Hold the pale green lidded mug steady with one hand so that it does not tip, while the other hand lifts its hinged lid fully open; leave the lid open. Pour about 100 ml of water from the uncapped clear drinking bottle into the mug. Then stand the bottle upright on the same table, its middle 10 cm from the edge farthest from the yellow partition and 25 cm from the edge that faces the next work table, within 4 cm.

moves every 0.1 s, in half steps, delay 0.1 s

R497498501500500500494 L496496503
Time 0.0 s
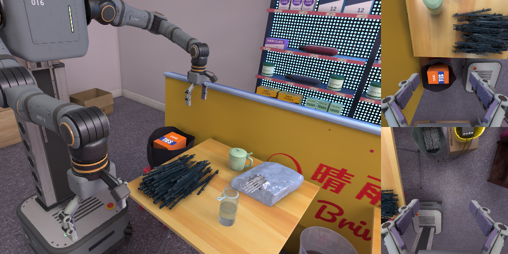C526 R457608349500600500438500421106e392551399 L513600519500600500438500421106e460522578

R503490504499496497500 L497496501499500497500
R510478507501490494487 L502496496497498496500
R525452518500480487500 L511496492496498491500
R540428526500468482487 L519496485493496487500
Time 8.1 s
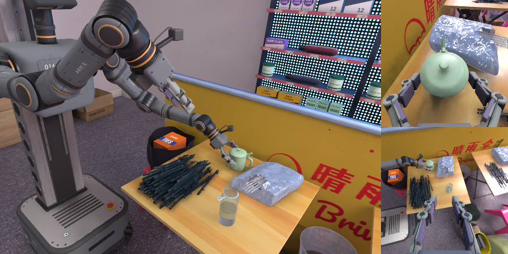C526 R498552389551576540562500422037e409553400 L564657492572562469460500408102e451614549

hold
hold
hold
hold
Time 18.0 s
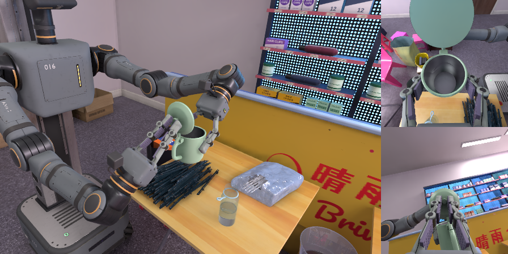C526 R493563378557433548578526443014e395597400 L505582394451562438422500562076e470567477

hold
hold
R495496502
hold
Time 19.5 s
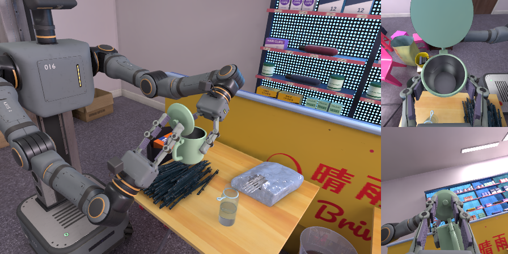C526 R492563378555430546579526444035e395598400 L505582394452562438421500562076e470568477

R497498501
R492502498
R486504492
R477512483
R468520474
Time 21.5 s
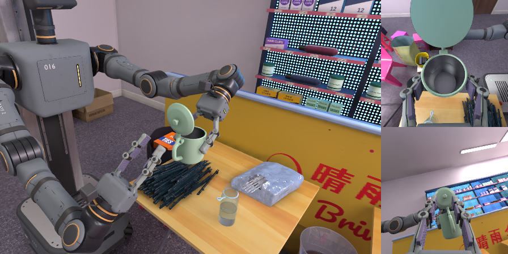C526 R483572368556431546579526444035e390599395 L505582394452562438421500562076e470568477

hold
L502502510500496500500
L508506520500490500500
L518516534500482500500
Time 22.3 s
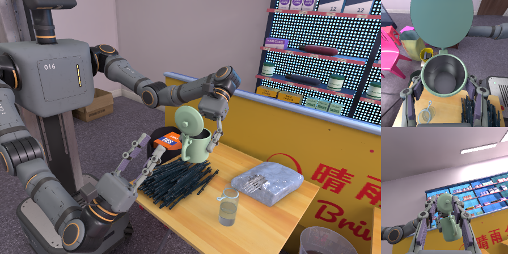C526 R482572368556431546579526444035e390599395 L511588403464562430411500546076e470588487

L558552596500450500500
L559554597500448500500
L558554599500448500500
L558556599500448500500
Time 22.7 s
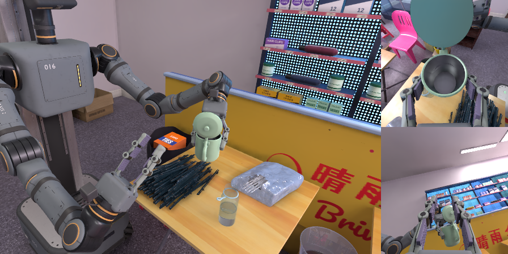C526 R482571368556431546579526444035e390599395 L522597420488562422401500515076e469602506

L558556599500448500500
L558556599500446500500
L558554599500446500500
L558554599498446499500
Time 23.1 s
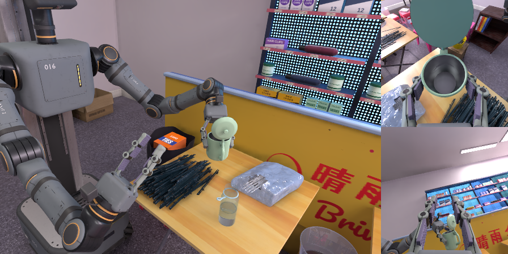C526 R482571368556431546579526444035e390599395 L533608438514562423402500482076e465609527

L558554599498448499500
L557554601500446500500
L556554600501446498500
L554554599501446498500
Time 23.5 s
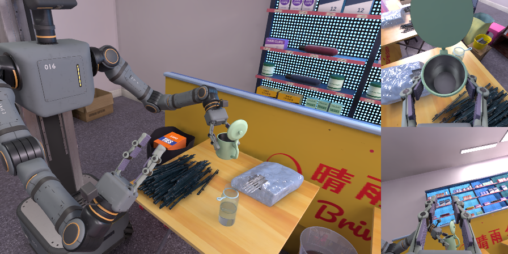C526 R482571368556431546579526444035e390599395 L544618456539562431413499451076e460609544

L553556601501446498500
L553556601500446500500
L553558601500446500500
L550570597500448500500
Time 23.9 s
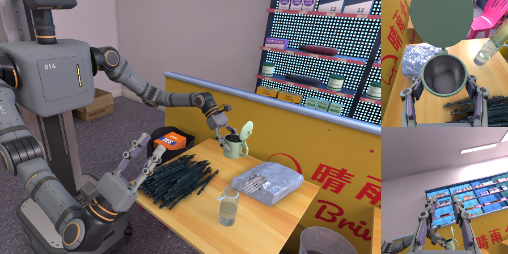C526 R482571368556431546579526444035e390599395 L554629474559562448434499425076e457607554

L547582591503452499500
L536592573503462499500
L525594552503472499500
L513584532500484500500
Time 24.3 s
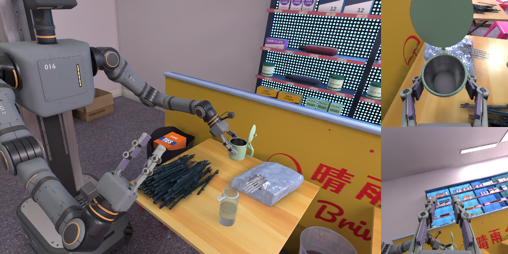C526 R483571368556431546579526444035e390599395 L562643489571562465456500410075e453611553

L505570516500490500500
L501550507
L498532504
L499514502
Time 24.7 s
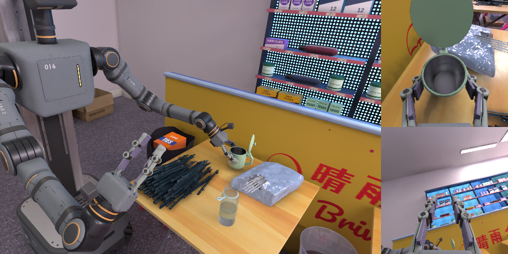C526 R483571368556431546579526444035e390599395 L564656492573562470462500408075e451614549

hold
hold
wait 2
L498500499501500498523
hold
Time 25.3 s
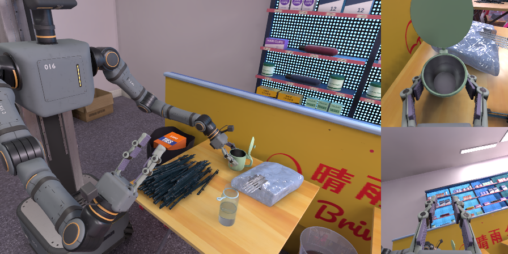C526 R482571368556431546579526444035e390599395 L564657492572562470462500408075e451614549

hold
hold
hold
L497494501
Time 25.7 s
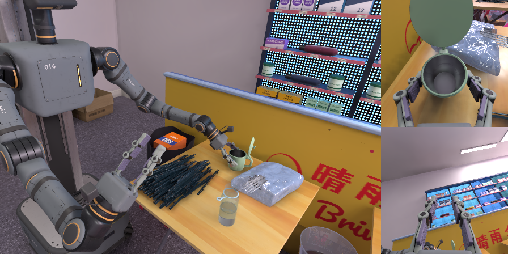C526 R483571368556431546579526444035e390599395 L564658492573562470462500408098e451615548

L496494503500500500507
L489486503
L479476509
L462454516
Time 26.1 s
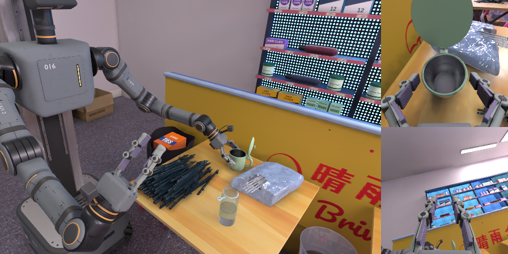C526 R483571368556431546579526444035e390599395 L563656492573562470462500408106e450614551

L445438518
L429424494500504500500
L420424462500508500500
L429440421499512502500
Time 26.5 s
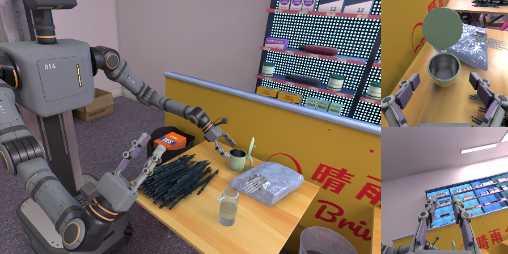C526 R482571368556431546579526444035e390599395 L553646494573561470461501408106e449606564

L443458390499514502500
L454474369500518500500
L459478360500520500500
L459482360500522500500
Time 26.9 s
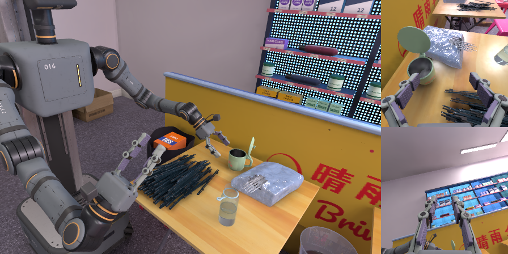C526 R483571368556431546579526444035e390599395 L543639474570562463453501412106e445618548

L459484360498522499500
L461486361498524499500
L462488362498524499500
L464490372499524502500
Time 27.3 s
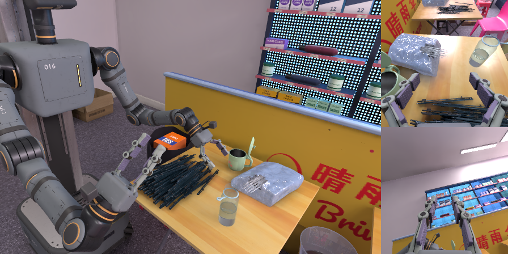C526 R482571368556431546579526444035e390599395 L537637449564561454441501419106e440626523

L468492386499522502500
L473492406500518500500
L479494425498514499500
L484496449498510499500
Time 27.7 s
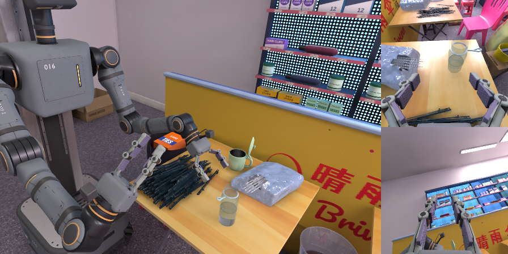C526 R482571368556431546579526444035e390599395 L531636429558562447431501427106e438625507

L489496465497508501500
hold
hold
L500498500500500500500
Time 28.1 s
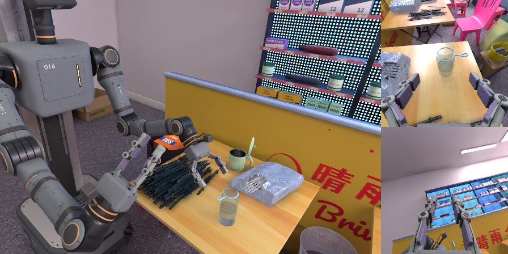C526 R482571368556431546579526444035e390599395 L530635423555561444428500430106e437624503

hold
hold
L502504496
L506510492
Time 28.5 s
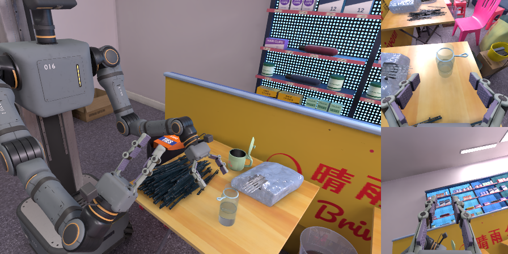C526 R482571368556431546579526444035e390599395 L530636423555562444428500430106e438624503

L515524481
L523536474500500500495
L529546466
L533548463500500500489
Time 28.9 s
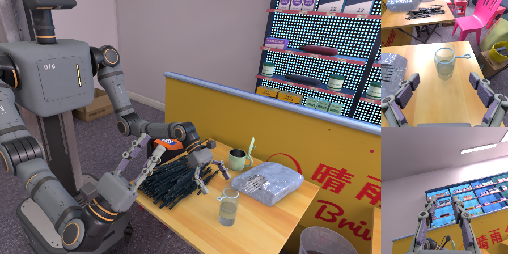C526 R482571368556431546579526444035e390599395 L534642418555562444428500430106e440622500

L530544464
L529538468498500499489
L523530474
L518524480498500499494
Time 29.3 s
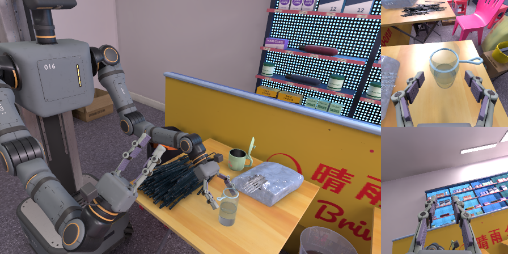C526 R482571368556431546579526444035e390599395 L540650412555562443428500430089e445618495

L512516486
L509510491
hold
hold
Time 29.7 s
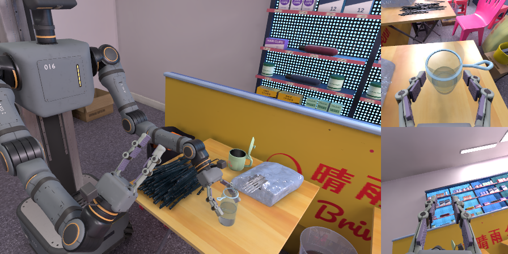C526 R482571368556431546579526444035e390599395 L542652410555561443428500430084e447616493

hold
L499496502501500498462
hold
hold
hold
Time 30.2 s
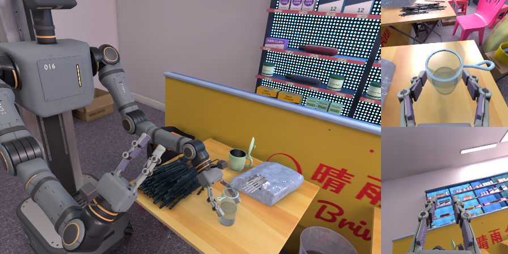C526 R482571368556431546579526444035e390599395 L542652410555561443428500430070e447616493

hold
hold
hold
hold
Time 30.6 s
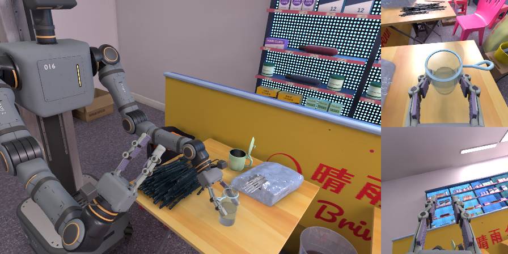C526 R482571368556431546579526444035e390599395 L542652410555561443428500430058e447616493

hold
hold
L499488502
L498476504
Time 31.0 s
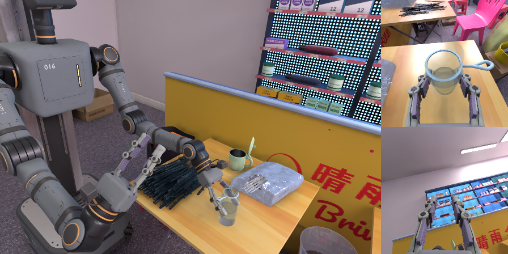C526 R482571368556431546579526444035e390599395 L542652410555561444428500430058e447616493

L500454509
L499438520499500502500
L498422542494500503500
L497418566490500506500
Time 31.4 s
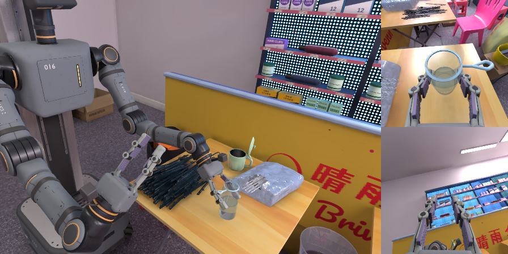C526 R482572368556431546579526444035e390599395 L542643413555561443428499430058e447617496

L496426593486500509500
L495436611485500510500
L497450621484502512500
L497458625482502513500
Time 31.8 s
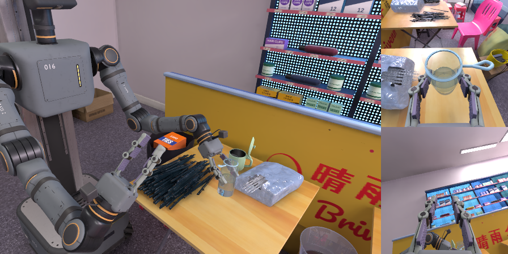C526 R482571368556431546579526444035e390599395 L541631432551559438429489430058e449621514

L500474627477502517500
L505488627473502522500
L510508618471502525500
L513522607468500526500
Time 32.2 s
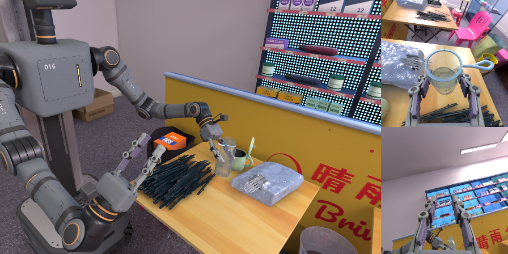C526 R482571368556431546579526444035e390599395 L542629453543555429431470435058e454615543

L517532588472498523500
L518534573474498520500
L516530556478498516500
L511526542484498514500
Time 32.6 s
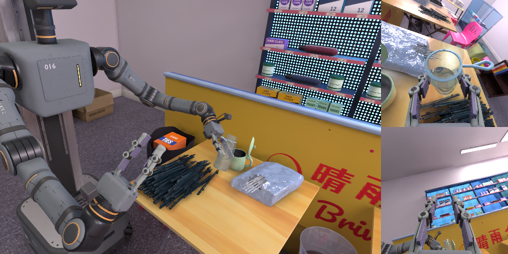C526 R483571368556431546579526444035e390599395 L545636467537547420436450441058e455608556

L507518529488500510500
L504512518493500505500
L500504509496500503500
L498500504
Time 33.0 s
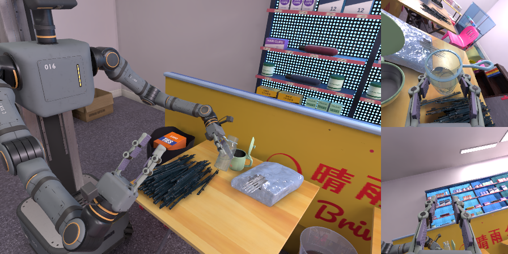C526 R483571368556431546579526444035e390599395 L546639471535544417439444444058e455607557

hold
hold
L497496501496500503500
L499496502493500505500
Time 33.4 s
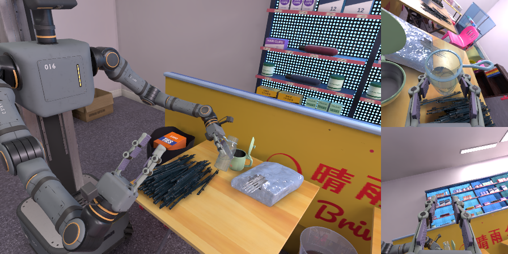C526 R483571368556431546579526444035e390599395 L546639471535544417439443444058e455607557

L501498503485500510500
L502500505481500515500
L503500506474500518500
L503500506472500523500
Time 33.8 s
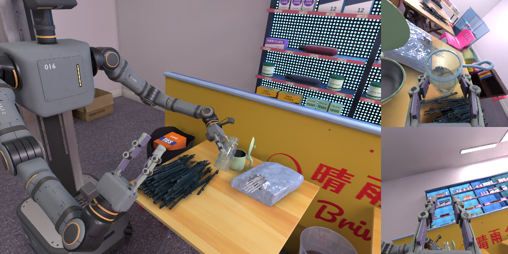C526 R483571368556431546579526444035e390599395 L547639472531538413444433451058e455608555

L503500506469500524500
L502500505466500525500
L502498505466498525500
L499498502466498525500
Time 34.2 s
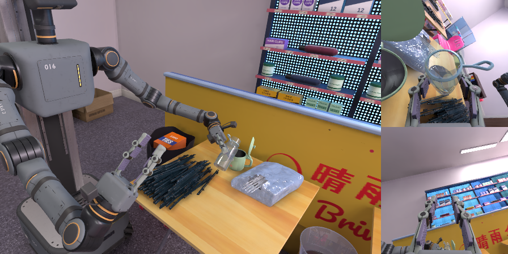C526 R483571368556431546579526444035e390599395 L548640473526524406456416467058e457609551

L498498499469500524500
L496498498470500523500
L496498498473500522500
L497496501476500519500
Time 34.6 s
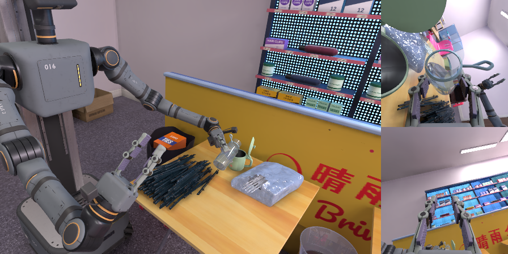C526 R483571368556431546579526444035e390599395 L548640473524509403470406483058e458611545

L497496501481500515500
L497494501484500512500
L498494499487500511500
L500492500487500511500
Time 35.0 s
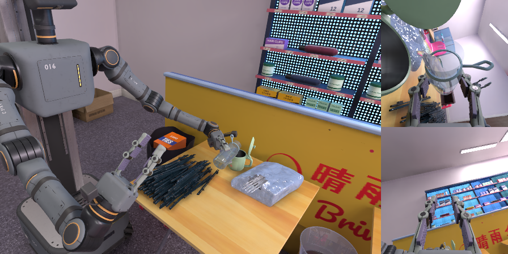C526 R483571368556431546579526444035e390599395 L548640473524501403478403494058e459611542

L499490502488500510500
L499492502488500510500
L497492501488500510500
L497492501486500509500
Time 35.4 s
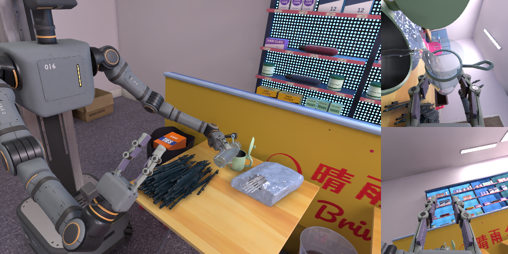C526 R483571368556431546579526444035e390599395 L548640473523495403484401501058e460611540

L499492502489500508500
L499492502490500506500
hold
L498494499496500503500
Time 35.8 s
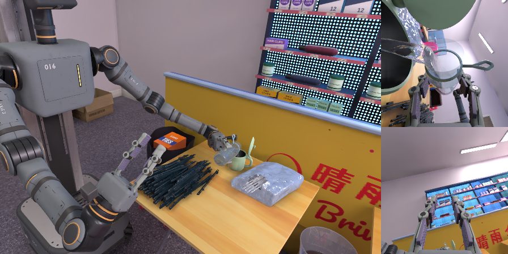C526 R483571368556431546579526444035e390599395 L548639474524490403489401507058e461611538

hold
hold
hold
hold
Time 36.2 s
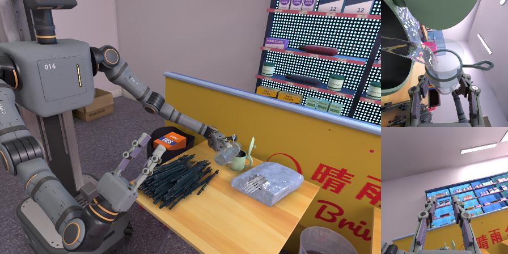C526 R483571368556431546579526444035e390599395 L548639474524490403489401508058e461611538

hold
hold
hold
hold
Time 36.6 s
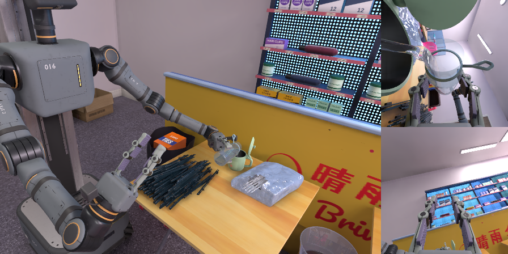C526 R483571368556431546579526444035e390599395 L548639474524490403489401508058e461611538

hold
hold
hold
hold
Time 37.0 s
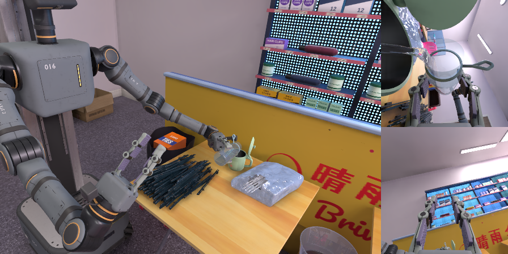C526 R483571368556431546579526444035e390599395 L548639474524490403489401508058e461611538

hold
hold
hold
hold
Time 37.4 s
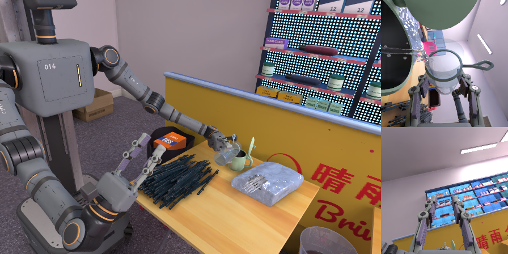C526 R483571368556431546579526444035e390599395 L548639474524490403489401508058e461611538

hold
L496496500502500496500
L496498500506500494500
L496500500513500489500
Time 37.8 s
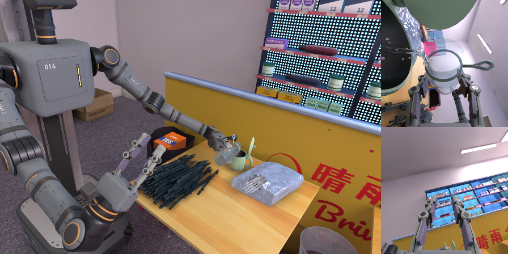C526 R483571368556431546579526444035e390599395 L548639474524491403488401507058e461611538

L496502498519500485500
L495502497527500478500
L495502497535500473500
L495500497539500469500
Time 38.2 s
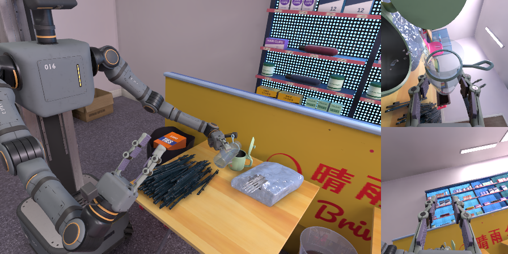C526 R483571368556431546579526444035e390599395 L548640473523503403476403491058e459611543

L496498500540500467500
L495494497541500465500
L493490492543502466500
L490484485543504466500
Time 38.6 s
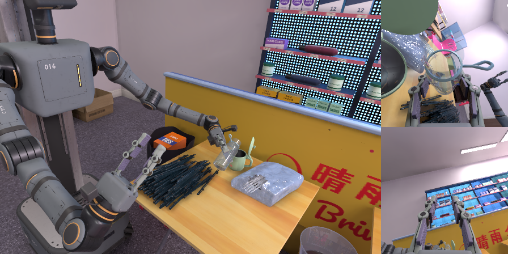C526 R483571368556431546579526444035e390599395 L547640472526523406457416468058e457610550

L484482478541508465500
L479480464538514466500
L473482449536520467500
L464482431532528469500
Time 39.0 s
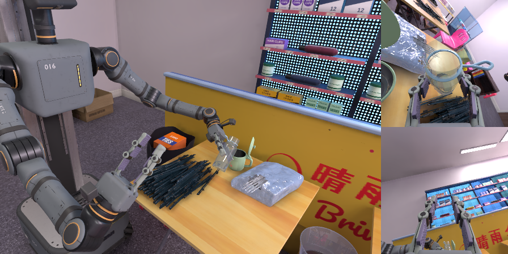C526 R482571368556431546579526444035e390599395 L544637466526540412438437453058e456609552

L457484416528534469500
L451484404522540471500
L450488399519544474500
L451490397516544474500
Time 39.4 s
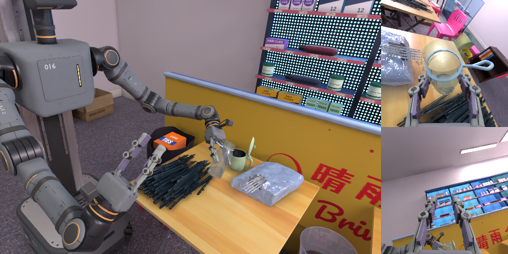C526 R483571368556431546579526444035e390599395 L537636450514550414418457461058e458613539

L453494396514544474500
L458498401513544471500
L461502402512542468500
L465510404512540465500
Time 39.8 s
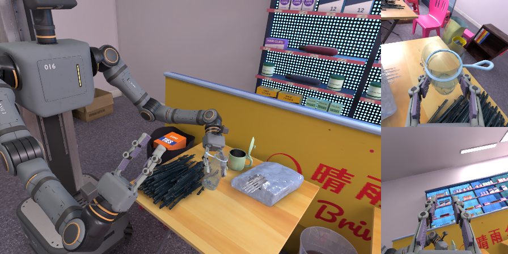C526 R483571368556431546579526444035e390599395 L529636432500556417405475483058e459614520

L467518408508538464500
L472534417506536467500
L477550429503530472500
L483560450501520480500
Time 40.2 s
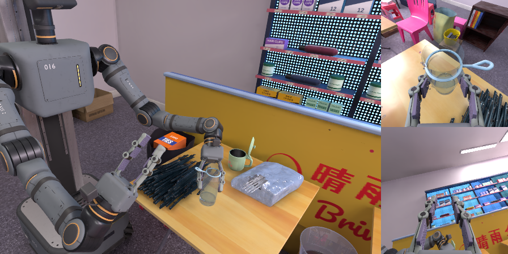C526 R482571368556431546579526444035e390599395 L525642416493560421400495505058e459612505

L488560471501512489500
L494548490501504494500
L497532496
L497516501
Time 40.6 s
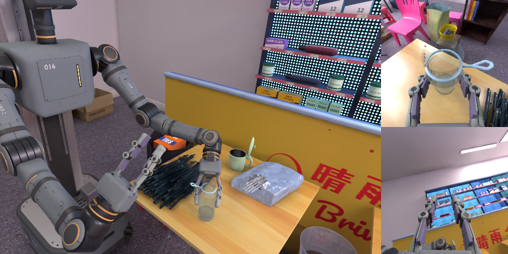C526 R482571368556431546579526444035e390599395 L523651412492561421401501510058e459611500

L499506502
L499500502
hold
hold
